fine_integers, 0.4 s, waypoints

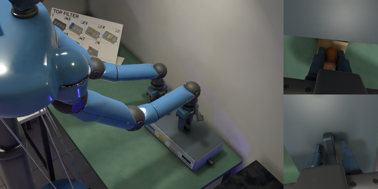R 635 -100 107, 0 0 -100, 97 25 0, 40. L 610 129 36, 0 0 -100, -99 -17 0, 27. Base. Camera -128 -1035 1461, 35 62 -70, 90 -44 5
63463,-9993,10685,-19246,-24804,38,3957,61006,12946,3594,-23984,20290,-98,2653,0,0,0

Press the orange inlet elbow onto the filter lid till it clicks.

63269,-10092,12069,-19244,-24805,36,3957,61017,12746,5602,-23984,20291,-100,1637,15,-18,-2
